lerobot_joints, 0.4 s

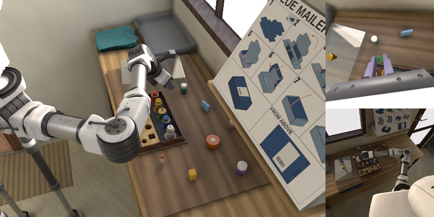R joints 28 96 -90 120 -112 68 60, 685 303 117, 41 34 -84, 63 -78 -1, 19. Torso joints 604. Base. Camera 700 -580 877, -3 70 -71, 100 2 -3
{"j1.pos": 27.6, "j2.pos": 96.3, "j3.pos": -90.2, "j4.pos": 120.3, "j5.pos": -112.2, "j6.pos": 68.1, "j7.pos": 60.1, "grip.pos": 18, "t1.pos": 603.6, "forward.pos": 0.0, "left.pos": 0.0, "turn_left.pos": 0.0}

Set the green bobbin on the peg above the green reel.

{"j1.pos": 41.4, "j2.pos": 95.6, "j3.pos": -89.9, "j4.pos": 130.9, "j5.pos": -112.0, "j6.pos": 66.6, "j7.pos": 57.1, "grip.pos": 13, "t1.pos": 603.6, "forward.pos": 0.0, "left.pos": 0.0, "turn_left.pos": 0.0}
